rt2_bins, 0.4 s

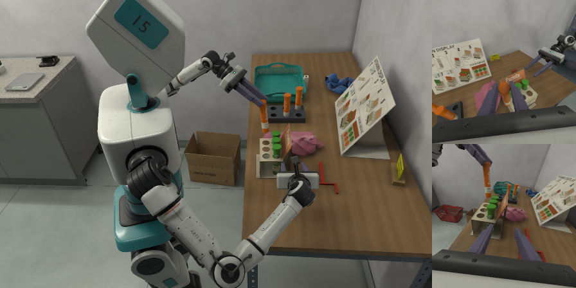R 537 -79 123, 30 85 -42, 95 -33 2, 60. L 506 170 263, 62 -58 -53, -67 -74 3, 32. Base. Camera 120 -895 966, 14 77 -63, 97 -24 -8

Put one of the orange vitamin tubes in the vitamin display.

0 128 128 128 128 128 128 135 102 61 116 124 117 68 255 128 128 128
